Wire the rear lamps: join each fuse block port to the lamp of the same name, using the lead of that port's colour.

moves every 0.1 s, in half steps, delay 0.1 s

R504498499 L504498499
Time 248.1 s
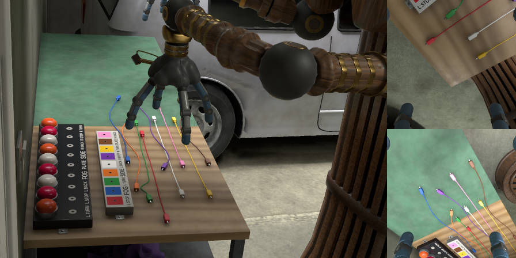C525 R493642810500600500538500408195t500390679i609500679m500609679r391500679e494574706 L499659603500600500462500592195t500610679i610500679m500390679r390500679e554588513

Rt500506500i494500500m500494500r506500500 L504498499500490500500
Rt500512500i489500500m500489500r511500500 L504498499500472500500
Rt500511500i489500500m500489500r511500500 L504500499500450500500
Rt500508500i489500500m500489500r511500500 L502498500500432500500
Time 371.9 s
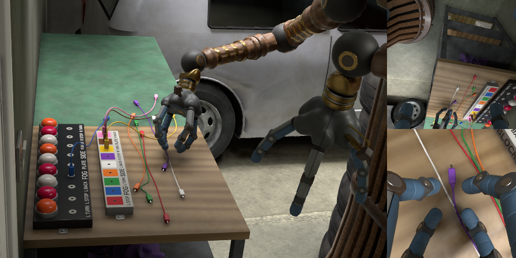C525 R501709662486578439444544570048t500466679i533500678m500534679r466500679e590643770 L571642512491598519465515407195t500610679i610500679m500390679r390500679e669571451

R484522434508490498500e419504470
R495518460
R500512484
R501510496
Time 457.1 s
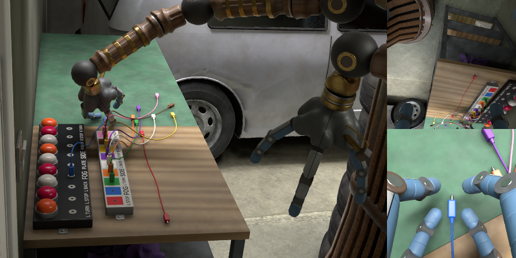C525 R443713735518571568555550433048t500466679i534500679m500534679r466500679e515610718 L571643512491598519465515407195t500610679i610500679m500390679r390500679e670571451

hold
R502500501
R502502500502500500500t500506500i495500500m500495500r504500500
R500508500
R500510498t500506500i494500500m500495500r504500500
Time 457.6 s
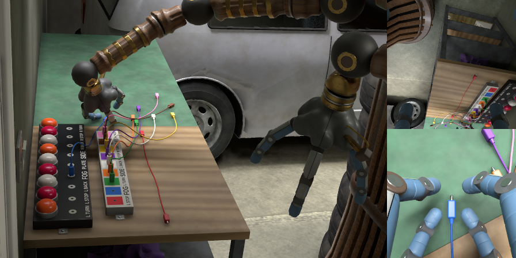C525 R442714734518570569555550434043t500469679i532500679m500532679r468500679e514611716 L571643512491598519465515407195t500610679i610500679m500390679r390500679e670571451

R501508498t500506500i494500500m500495500r504500500
R501506496t500506500i494500500m500495500r504500500
R501506498t500506500i494500500m500495500r504500500
R501506498t500506500i494500500m500495500r505500500
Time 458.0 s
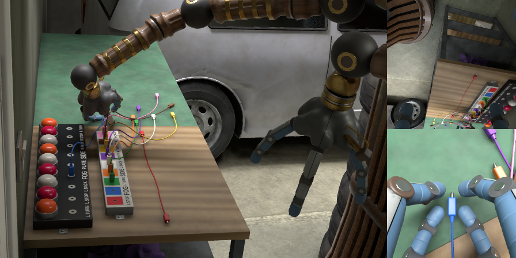C525 R442716734518570569555550434030t500477679i525500679m500526679r473500679e514613715 L571643512491598519465515407195t500610679i610500679m500390679r390500679e670571451

R502506500t500506500i494500500m500495500
R502506500t500506499i494500499m500495500r504501500
R502506500t500506499i493500499m499495500r504501500
Rt500505500i494500500m499500500r498501501
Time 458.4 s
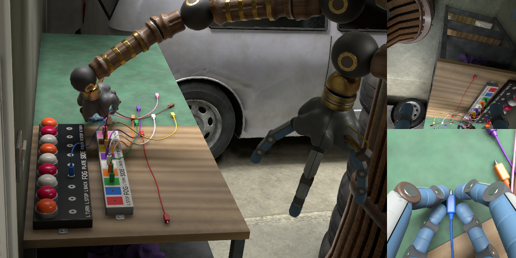C525 R442717733518570569555550434016t500484679i518500679m501520679r478498678e514614714 L571643512491598519465515407195t500610679i610500679m500390679r390500679e670571451

Rt500504500i495500500r497502501
Rt500505500i494500500
Rt500505500i494500499
Rt500505500i493500499
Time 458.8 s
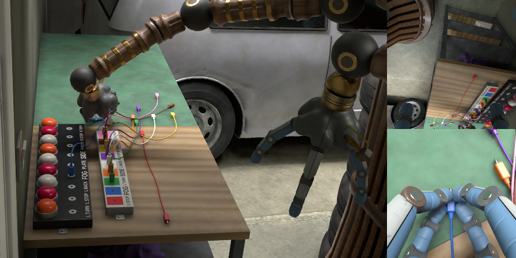C525 R442717733518570569555551434010t500490679i513501680m502519678r479498678e514614714 L571643512491598519465515407195t500610679i610500679m500390679r390500679e670571451

Rt500502498i495499497m498498499r500502500
Rt500506495i489498493m498492496r507502497
R502494501496506501500t500504496i492498494m498493497
R502484500492514502500t500498499i499498497m498496499r504503500
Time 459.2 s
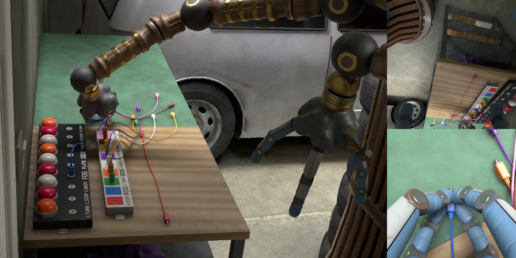C525 R442717733519571568555550433006t500492678i511502679m502518678r480497677e514614714 L571643512491598519465515407195t500610679i610500679m500390679r390500679e670571451

R499462496486522503500t500492501i506498500m498499501r502503502
R499444488483528506500t500491501i507498500m498500501e493472504
R499430478481532509500e491460506
R498424466481534509500m497498499
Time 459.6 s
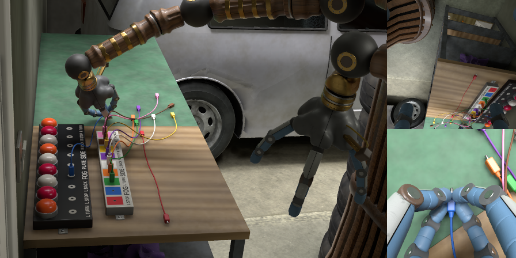C525 R442709731527578557540545420016t500484679i516500678m502519680r480499680e514607717 L571643512491598519465515407195t500610679i610500679m500390679r390500679e670571451

R499428453481532509500r504503498
R501434446484532510500m497497499
R502442438484534512500m497497499
R502446432484534512500m496496498r504503498e499476504
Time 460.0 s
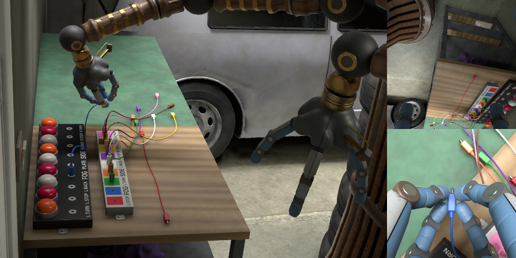C525 R441694719532586539515536408018t500482679i518500679m501520680r480499680e514600721 L571643512491598519465515407195t500610679i610500679m500390679r390500679e670571451

R505454427486532512500r505503498e499478502
R507460424487532513500m496495498e499484506
R508466420487532515500m496495498r505504498e505492513
R508470420487532515500m496494497r506504497e505494511
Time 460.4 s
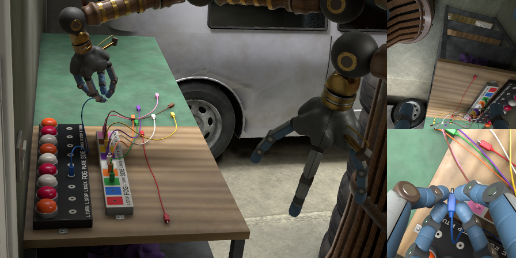C525 R441686704530592525492528404018t500482679i518500679m501520680r481499680e515595724 L571643512491598519465515407195t500610679i610500679m500390679r390500679e670571451

R510474420487532515500e505496511
R511476417488534517500m495494497e503496512
R513482417490534517500m495494497r506504497e505500511
R515482418492532518500m495493497
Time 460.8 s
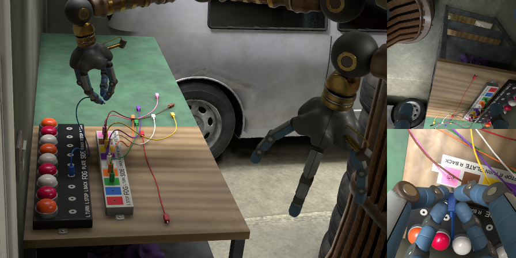C525 R443680684521597509463517409017t500482679i518500679m501519680r481499680e517593729 L571643512491598519465515407195t500610679i610500679m500390679r390500679e670571451

R517484416494532518500r507505496
R517486416494532518500m494493496e500500500
R519488415494532520500m494492496e497498497
R521490417496532519500e496500493
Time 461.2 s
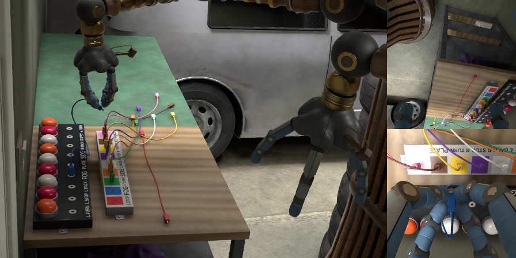C525 R445676665509600502440507420017t500482679i518500679m501519680r481499679e518592731 L571643512491598519465515407195t500610679i610500679m500390679r390500679e670571451

R523494416496532519500r508506496e492502485
R523496416499530521500e489498478
R525500416501530520500m493491496e484498469
R527502415500532518500e480502458
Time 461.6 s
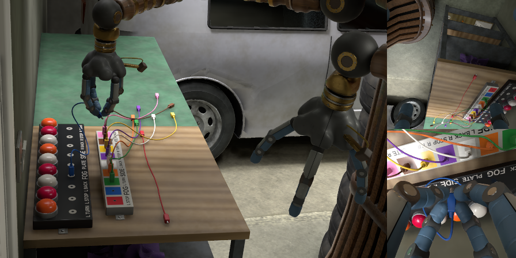C525 R449676646493600501423496437017t500482679i518500679m501519679r481499679e516592727 L571643512491598519465515407195t500610679i610500679m500390679r390500679e670571451

R529504417502532518500m493491495e478502450
R532510418505532519500r509506496e475504440
R532514420505532519500m493491495r509507496e472502426
R532518420506532517500m493491495
